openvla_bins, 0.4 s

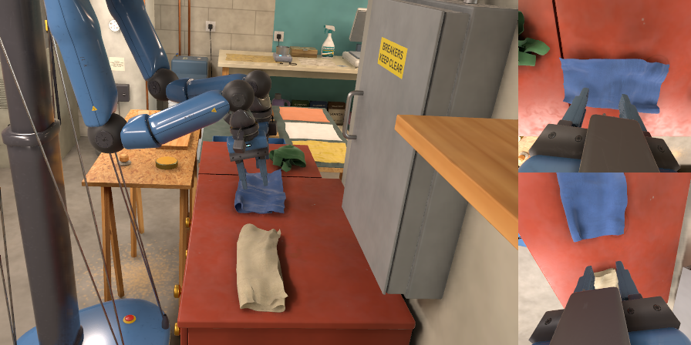R -11 22 1180, 17 90 41, 98 -18 -2, 41. L 11 -38 1367, 6 91 41, -13 41 -90, 57. Base. Camera 1530, 6 -91 -40

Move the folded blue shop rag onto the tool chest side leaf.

126 128 124 128 130 128 112 127 130 124 126 112 123 163 128 128 128
